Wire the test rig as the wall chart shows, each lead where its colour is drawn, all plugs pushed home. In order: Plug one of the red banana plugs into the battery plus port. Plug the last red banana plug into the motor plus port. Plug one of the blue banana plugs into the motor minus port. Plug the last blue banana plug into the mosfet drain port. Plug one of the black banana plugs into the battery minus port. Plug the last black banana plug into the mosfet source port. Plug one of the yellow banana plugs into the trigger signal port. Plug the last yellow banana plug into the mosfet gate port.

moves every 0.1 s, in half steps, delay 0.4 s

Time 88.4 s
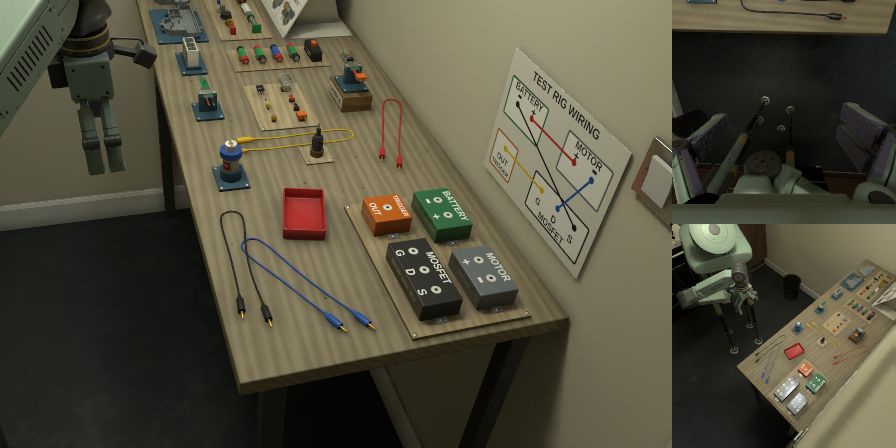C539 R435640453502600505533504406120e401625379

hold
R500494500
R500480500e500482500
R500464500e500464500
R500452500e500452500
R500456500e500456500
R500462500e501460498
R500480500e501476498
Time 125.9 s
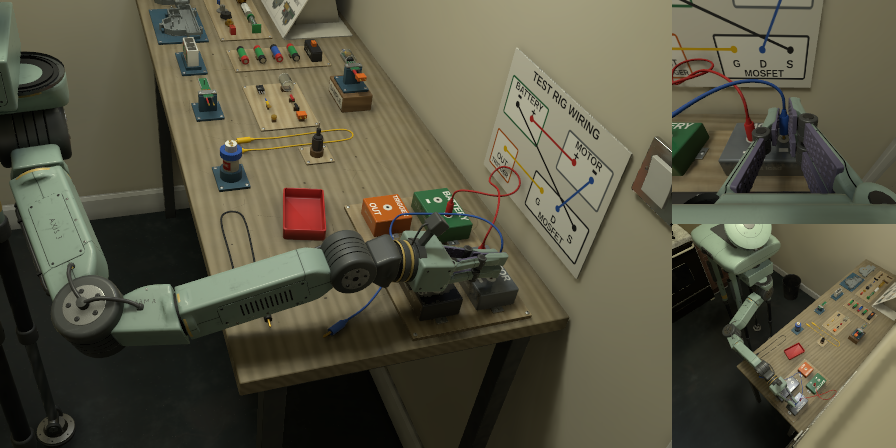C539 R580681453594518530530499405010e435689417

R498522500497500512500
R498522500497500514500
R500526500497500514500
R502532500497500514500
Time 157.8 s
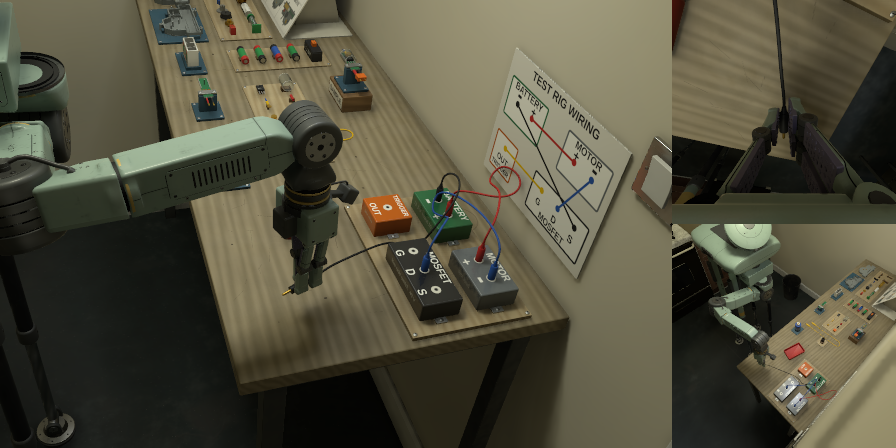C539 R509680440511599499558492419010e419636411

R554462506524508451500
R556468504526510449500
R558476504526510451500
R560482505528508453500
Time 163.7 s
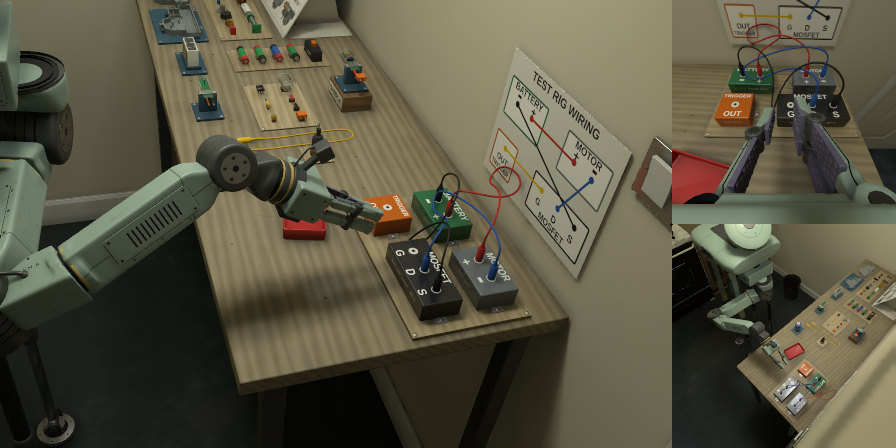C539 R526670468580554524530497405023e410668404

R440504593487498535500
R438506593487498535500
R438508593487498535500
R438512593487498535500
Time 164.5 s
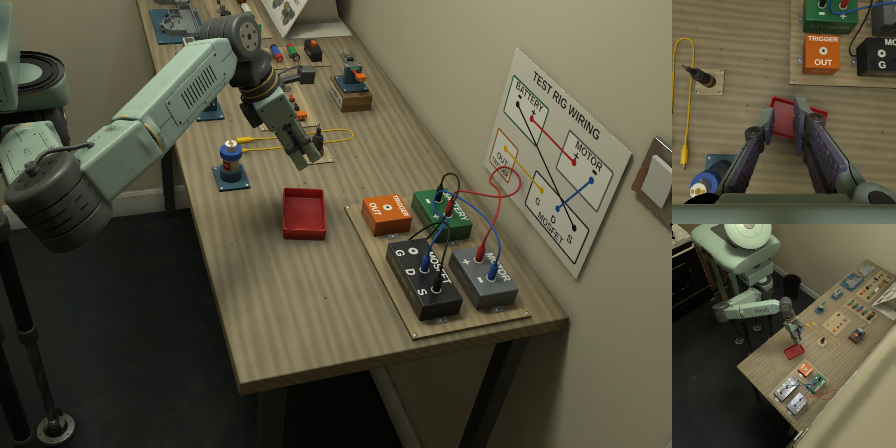C539 R500671507543590512533497406023e438632422

R442534587489500534500e584518595
R444542584489498534500e572514595
R449548570489498532500e556512584
R458550556491500528500
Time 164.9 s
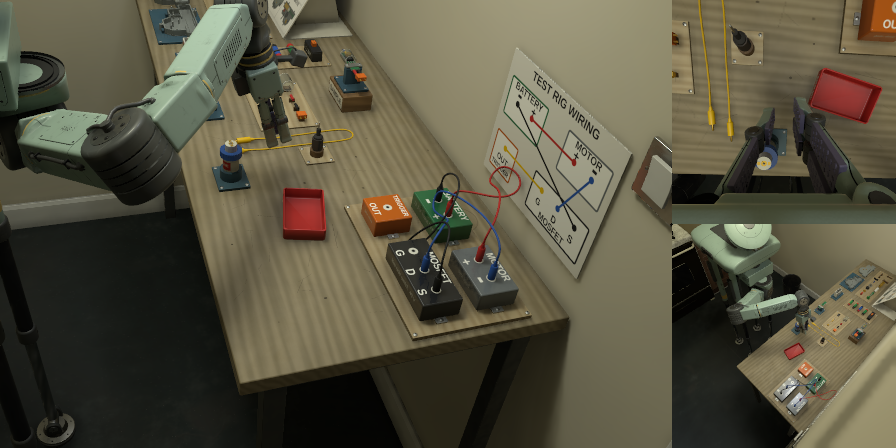C539 R488675526519598505535498406023e457630439

R475544533495500520500
R489534516499500512500
R498518504
R500506500
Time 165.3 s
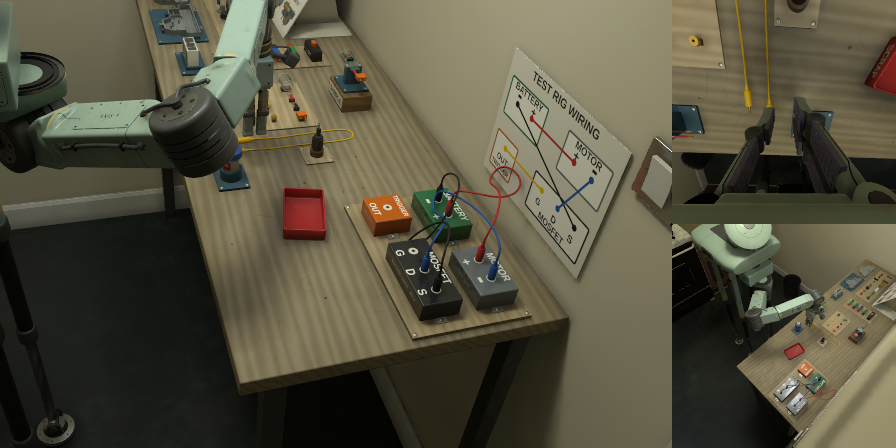C539 R476684542495600497536499407023e470633457

hold
R500498500500500500500
R500500500
R500508498
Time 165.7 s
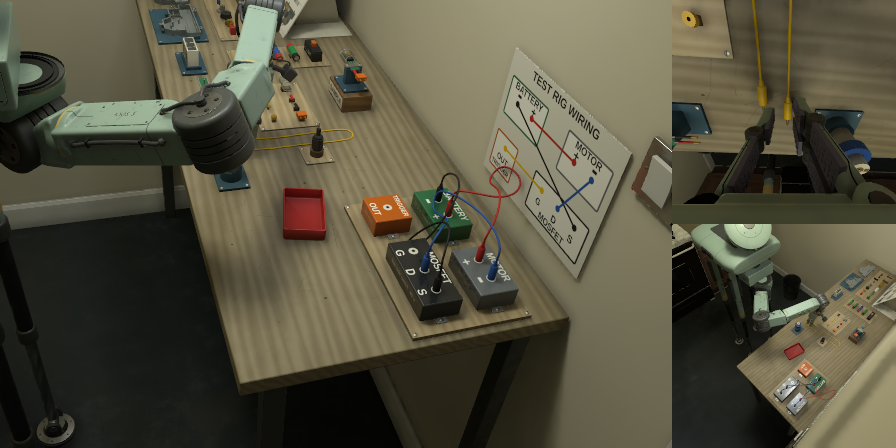C539 R474690546487599495536500407023e472636459

R502516494
R502520492500502500500
R502520494
R500524496
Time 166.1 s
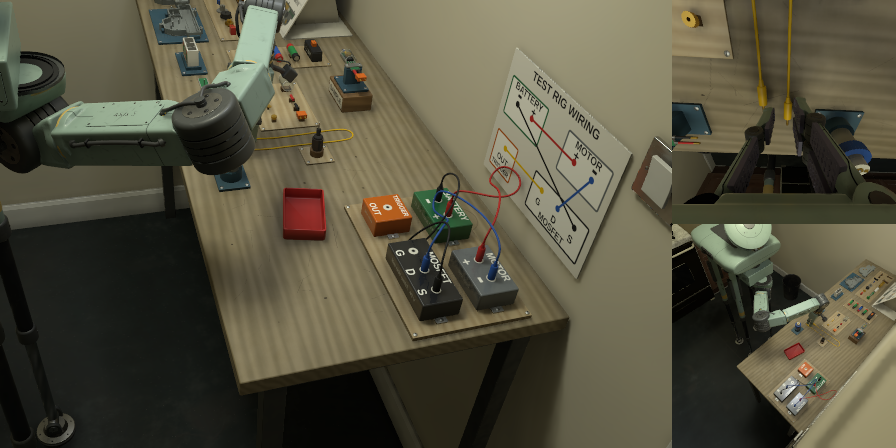C539 R474690545487599495536500407023e472636459

R500524500500500502500
R500520500
R500512500
R500506500
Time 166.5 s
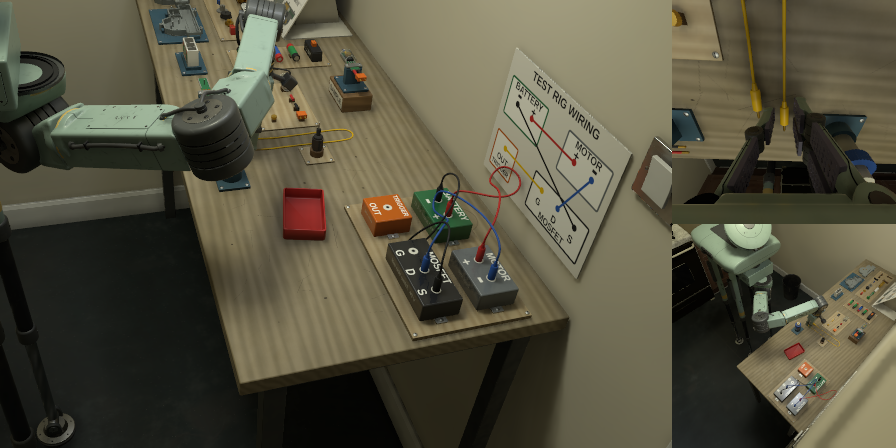C539 R474695544487599495535500406023e472638457

hold
R500502500500500500478
hold
hold
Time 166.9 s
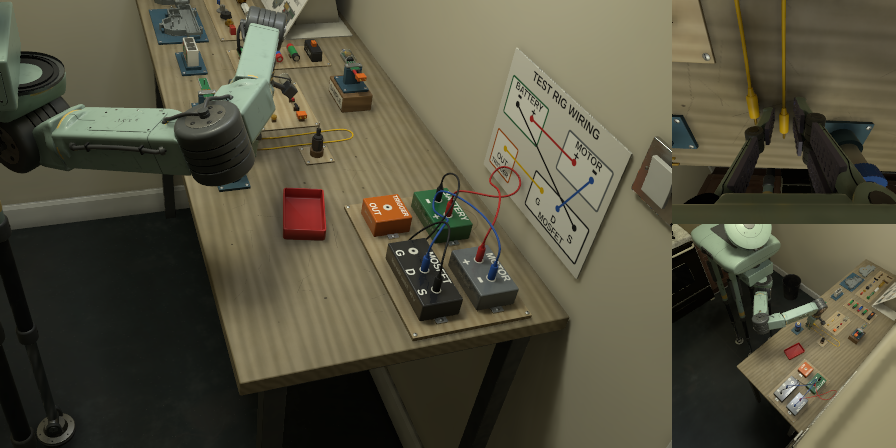C539 R474697544486599495535500406023e473640457

hold
hold
hold
hold
hold
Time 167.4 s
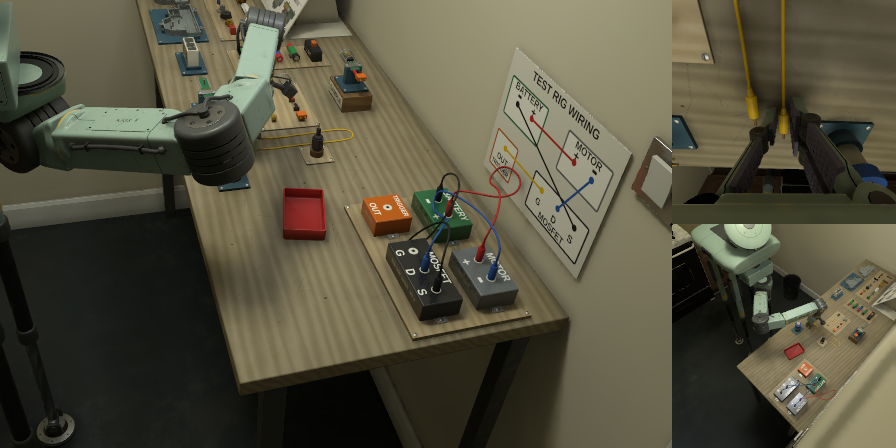C539 R475698544486599495535500406011e473640457

hold
hold
R500476500500500498500
R502448498502500494500
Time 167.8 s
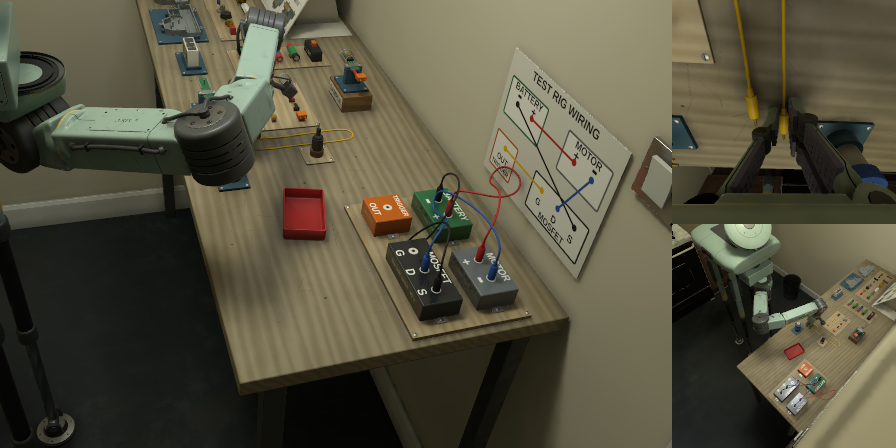C539 R474698544486599495535500406011e473640457

R508414494503500486500
R516396489507500480500
R523386485509500472500
R529398481509500468500e463458470
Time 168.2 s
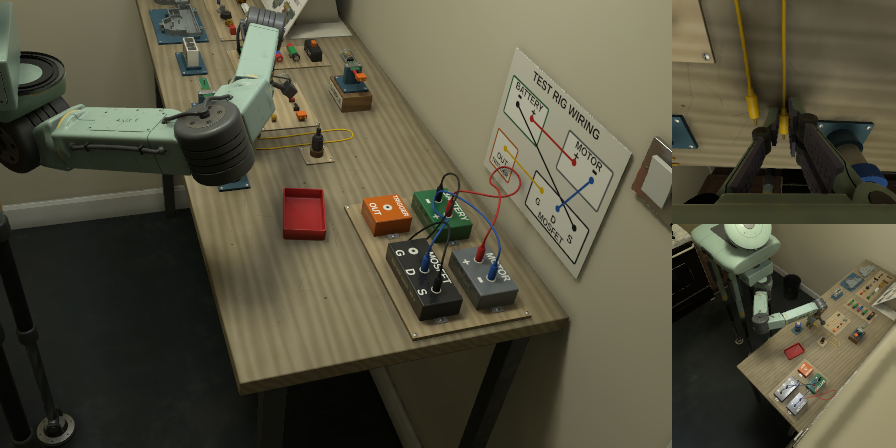C539 R475694544487599495535500406010e471637457

R537406474511500466500
R543412468512500461500
R549422464514502459500
R552430462514502457500
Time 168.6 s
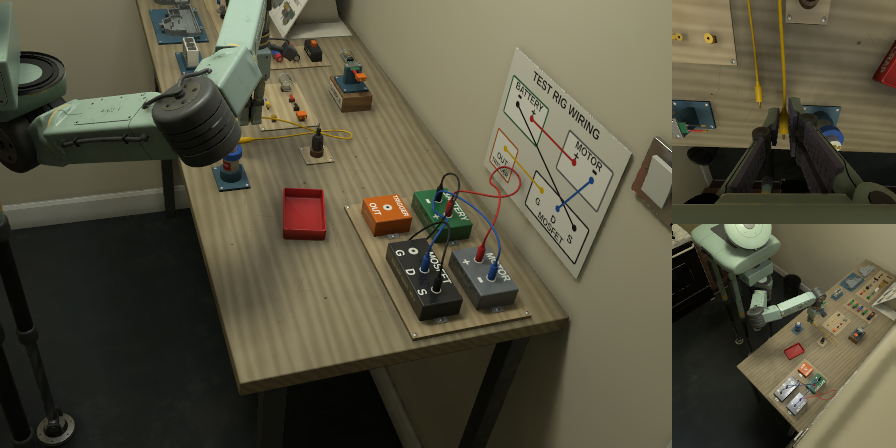C539 R478673542504600500535499406010e464626452

R558438459514502455500
R560448457516502455500
R562458453516502455500
R566466451516500455500
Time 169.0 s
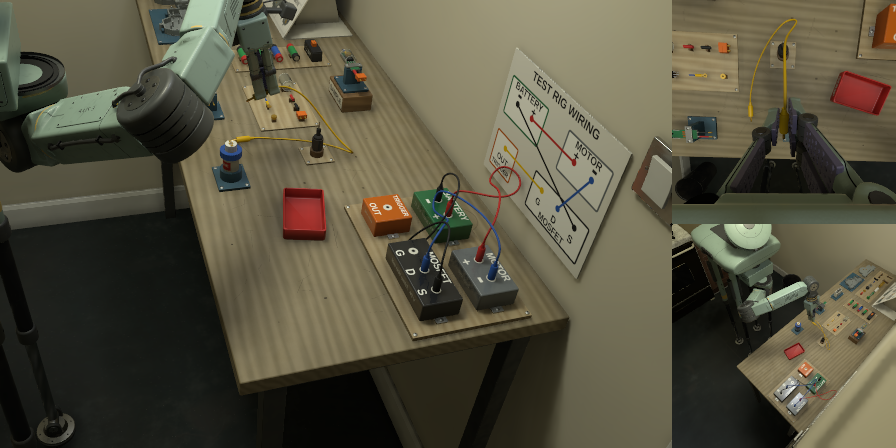C539 R487656535531595509534498406010e455623442

R568474449516500455500
R568482447516502455500e467574441
R570492445516502455500
R572502445516500457500
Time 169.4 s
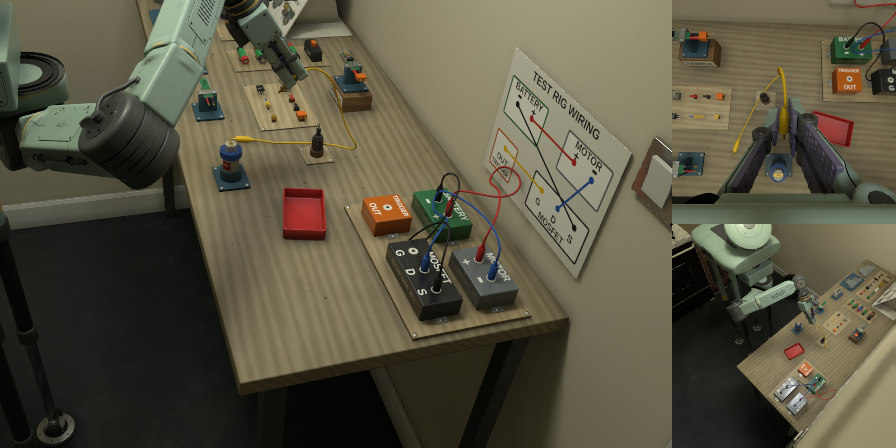C539 R500645525559578518532498405010e446629429

R574516443516500459500
R574528443514502459500
R572546443514502461500
R568562447513500465500
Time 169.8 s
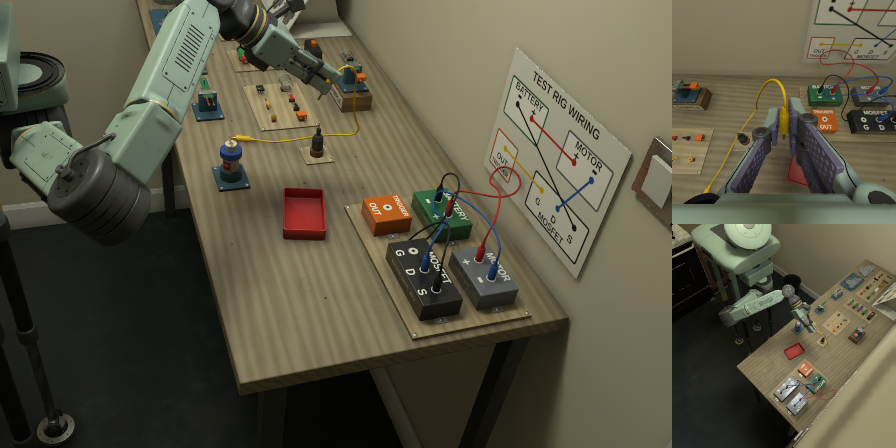C539 R514642514581553525531498405010e439647417

R562584451511500474500
R552600460507500480500e456634510
R537608470503500488500e457612516
R521604481e461590518
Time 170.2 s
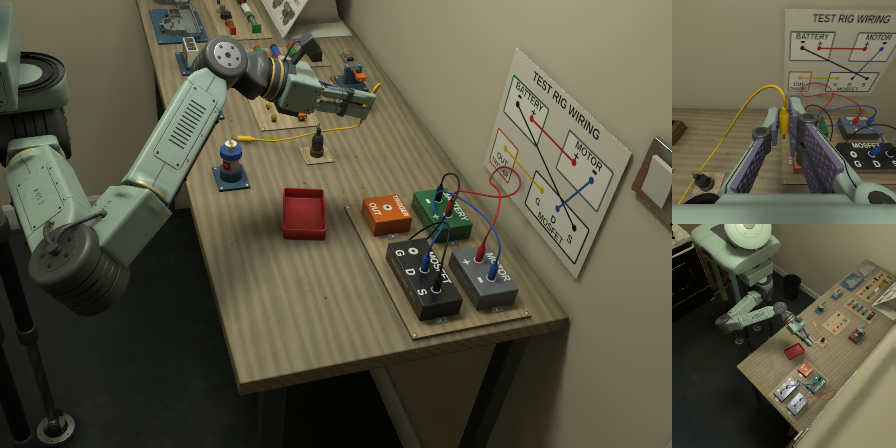C539 R529649502592526529530499405010e432674412

R510576492502502500500e475560515
R504548498
R502522500
hold
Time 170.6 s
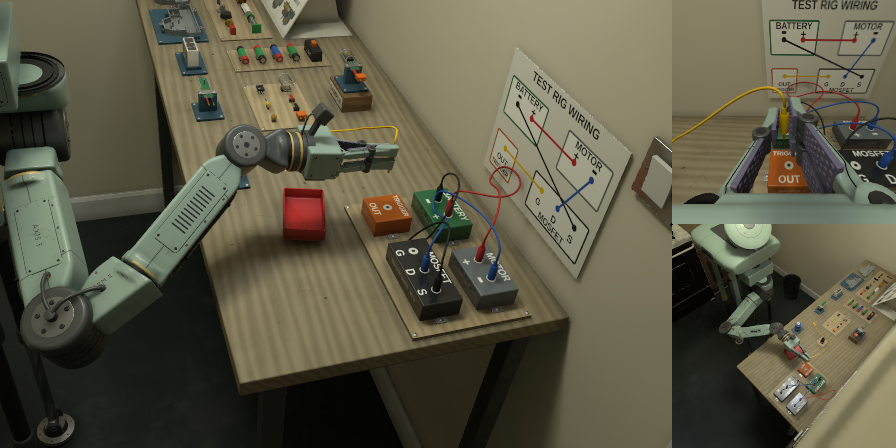C539 R539669494594513530531500405010e423699415

R500500500
hold
hold
hold
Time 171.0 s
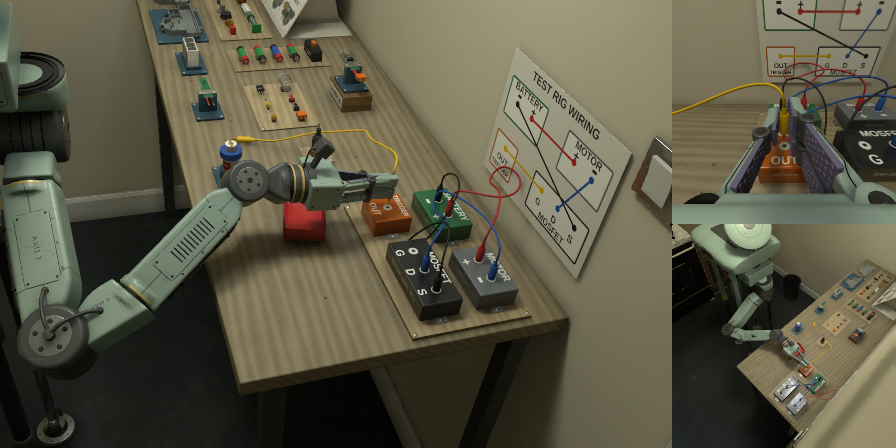C539 R540678494595512529530500405010e421703417

hold
R498508500
R498518498500498498500
R500518498
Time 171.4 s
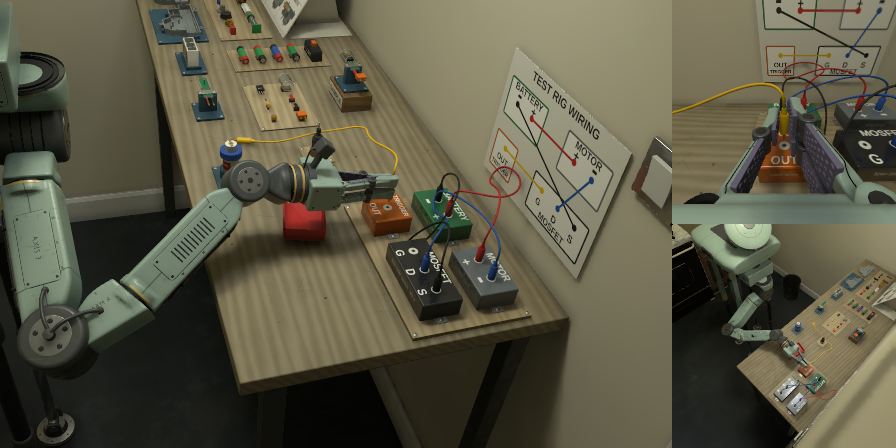C539 R540678494595513530530500405010e421703417

R500516500
R500516502498500502500
R500516500
R500520500500500504500
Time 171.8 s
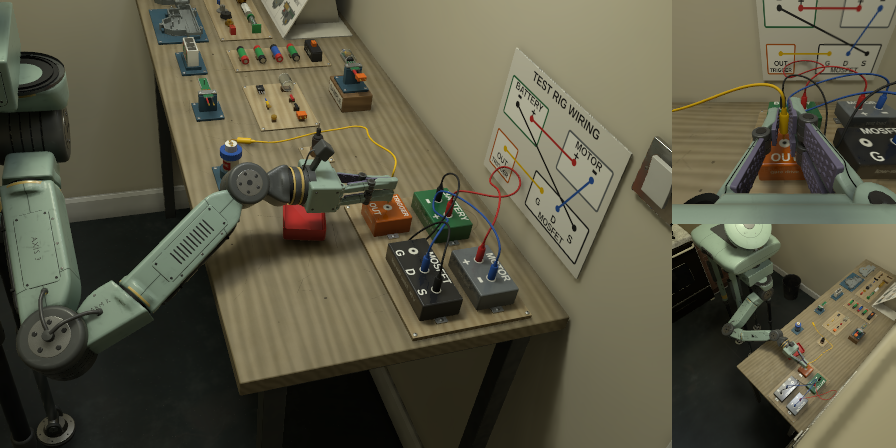C539 R539680493595512530530500405010e420706417

R500524500e496516510
R500524500498500506500e497520512
R502528502e499520512
R502534502498500510500
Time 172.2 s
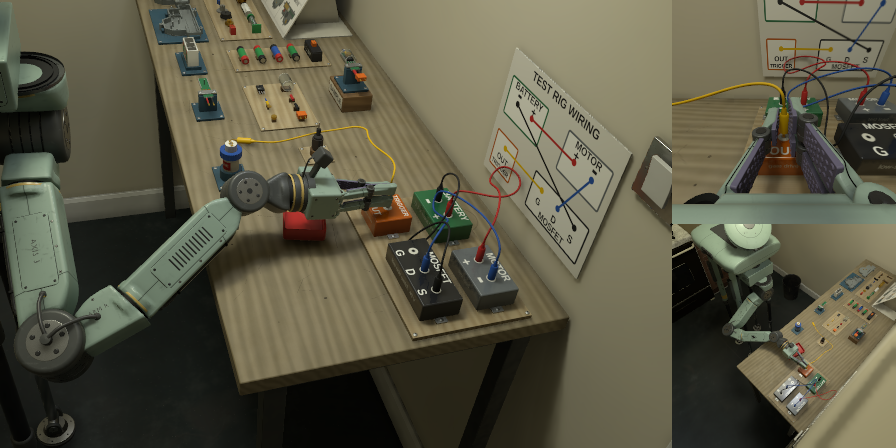C539 R539683493595512530531499405010e419708418

R502540502499500512500
hold
hold
R502518502500500506500
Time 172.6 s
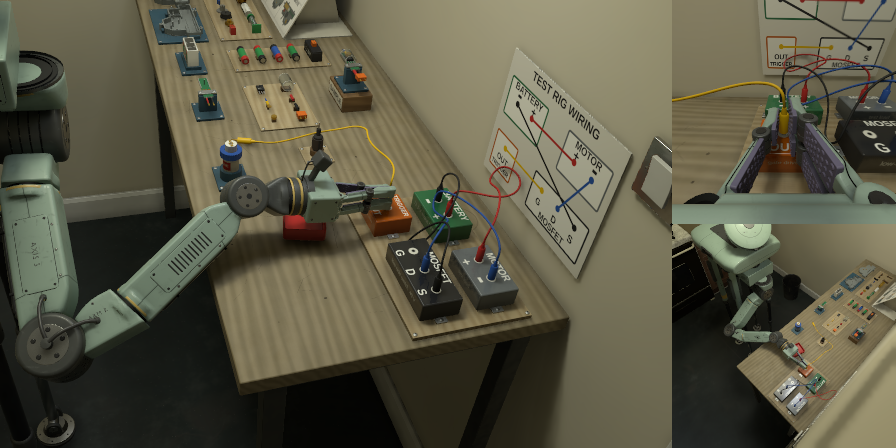C539 R539684493595511530530499405011e418712421

R500508500500500504500
R500500500502500502500
R500494500502500500500
hold
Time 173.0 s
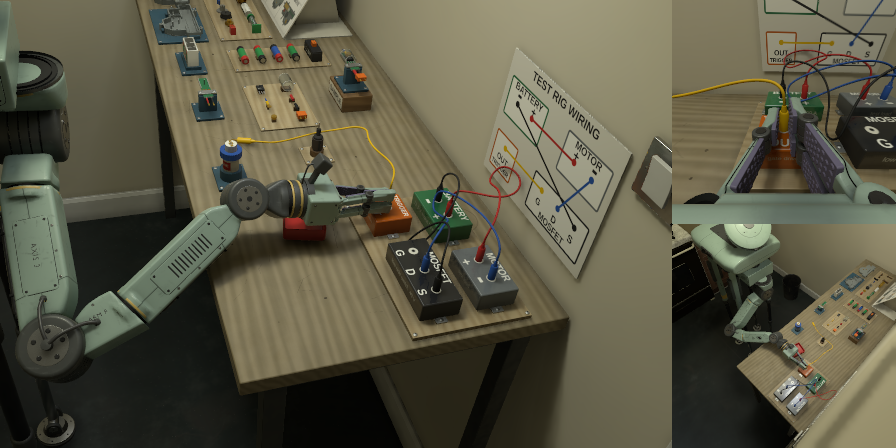C539 R539686493595512530530499405011e418713421

hold
R500496500500500498511
R500500500
R500504500500500500500
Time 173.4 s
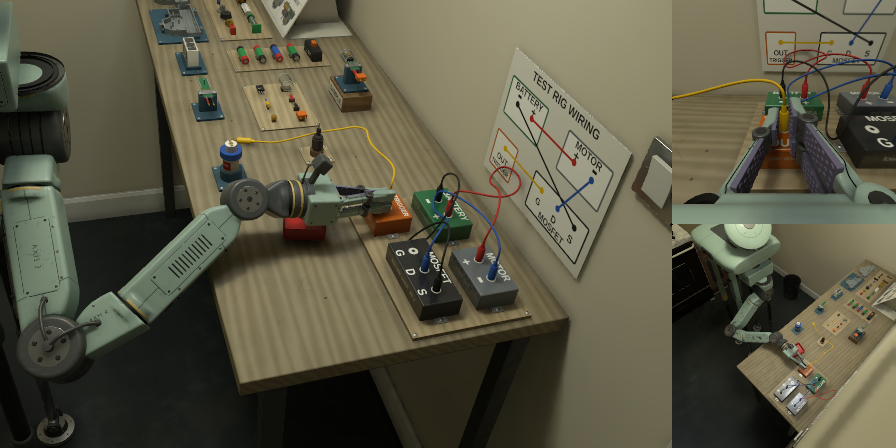C539 R539686493595513530530500405010e418713421

hold
hold
hold
hold
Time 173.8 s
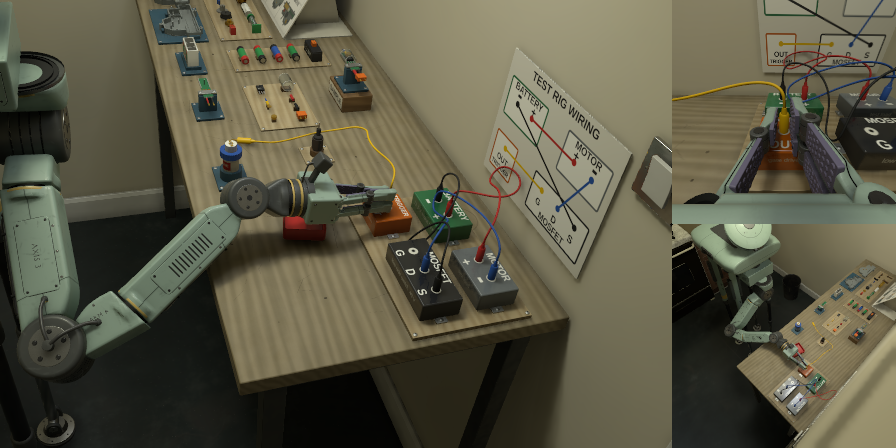C539 R539685494595512530530499405021e418713421

hold
R480486495
R460468490500500502500e479476477
R444436494498500510500e494434460
R442416508497500518500e520394451
R443412526497500530500
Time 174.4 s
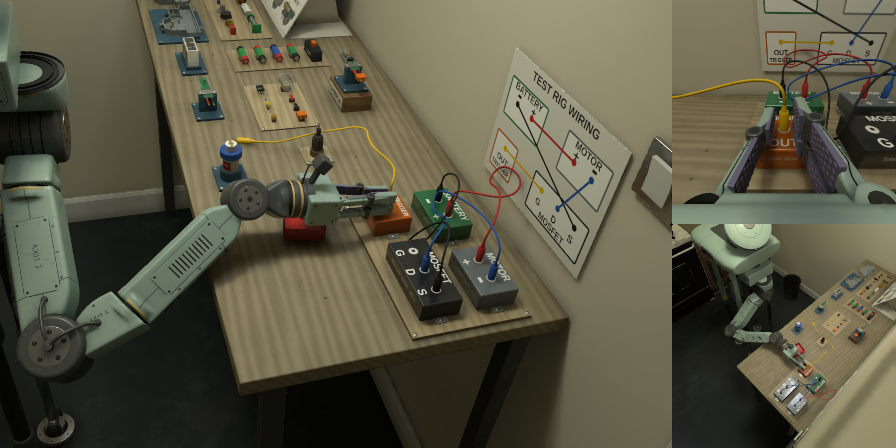C539 R539686493595513530530500405022e417713421

R448422538498500538500
R448432550498502544500
R450446554500504546500
R451456560500504548500e575364529
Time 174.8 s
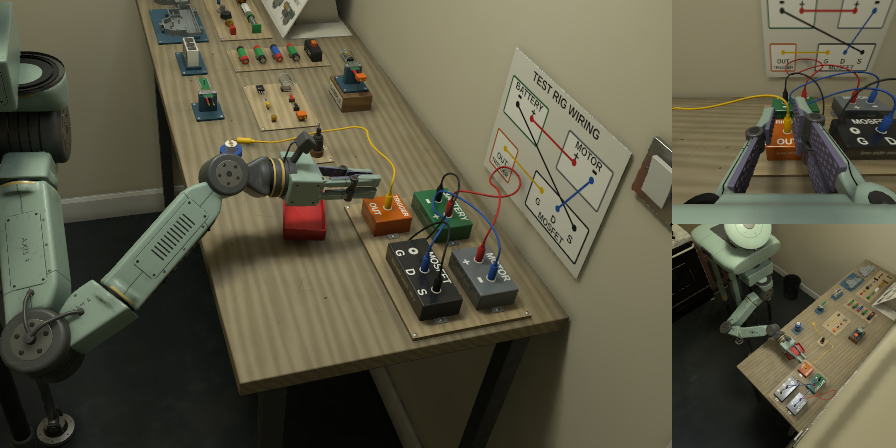C539 R528672493593521530530501405022e420694412

R449466566500506548500
R447476568498508548500
R445484568496508548500
R443492570496508548500
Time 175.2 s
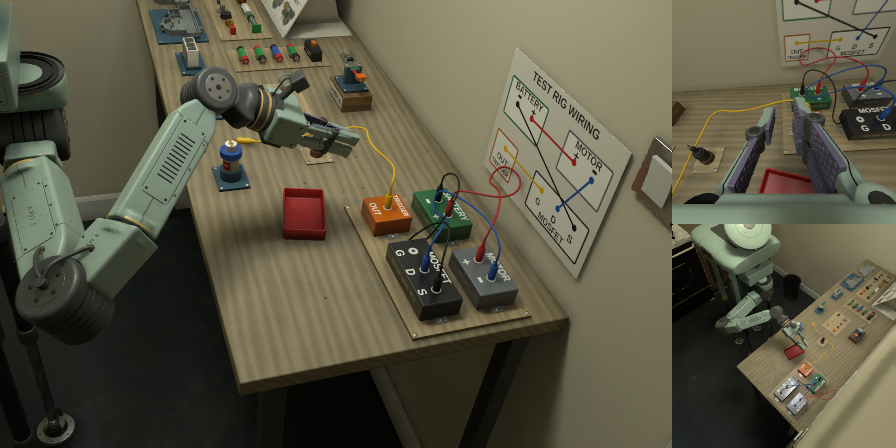C539 R517659504583549528526510404022e435664413

R443502570496510548500
R445512568494510546500
R443518570492510546500
R443528568492508544500
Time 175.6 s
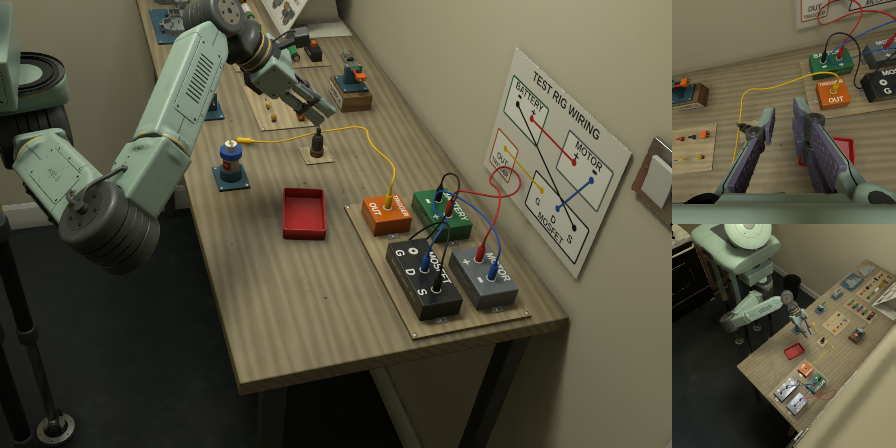C539 R506654518562575523516516403022e449643426

R445538566492508544500
R447550562490508542500
R449558560488508541500
R454572554490506538500
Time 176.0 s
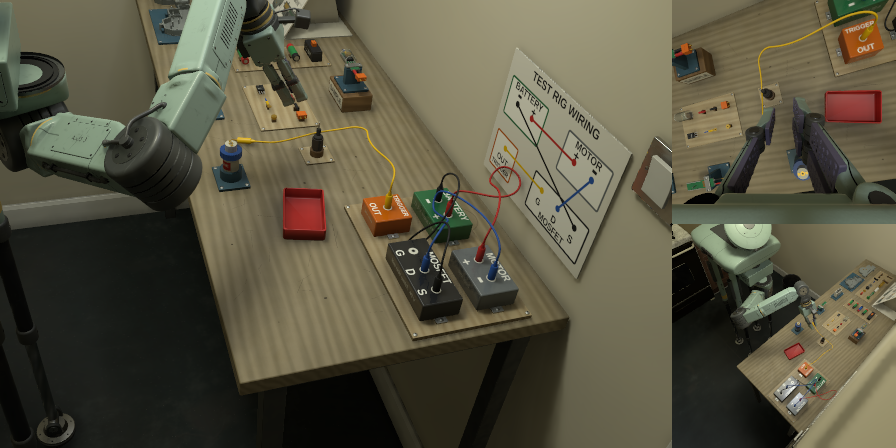C539 R494657532536592515504515401022e460632441

R460584548490504536500
R469592535491502530500e538550542
R479588523495500522500
R488568510497500512500
